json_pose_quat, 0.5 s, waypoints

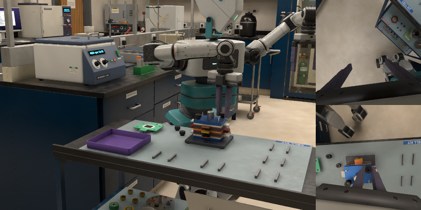R 506 -212 126, 0 0 -100, 87 49 0, 24. L 337 355 256, 0 0 -100, 0 -100 0, 128. Base. Camera 1742 -1033 521, -89 39 -24, 40 92 1
{"right": {"position": [0.506, -0.212, 0.126], "rotation": [0.002, -0.506, -0.862, -0.001], "gripper": 0.024}, "left": {"position": [0.337, 0.355, 0.256], "rotation": [0.000, -1.000, 0.000, 0.000], "gripper": 0.128}, "base": [0.000, 0.000, 0.000]}

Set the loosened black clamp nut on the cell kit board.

{"right": {"position": [0.505, -0.212, 0.130], "rotation": [0.000, 0.055, -0.998, -0.002], "gripper": 0.014}, "left": {"position": [0.336, 0.355, 0.256]}}
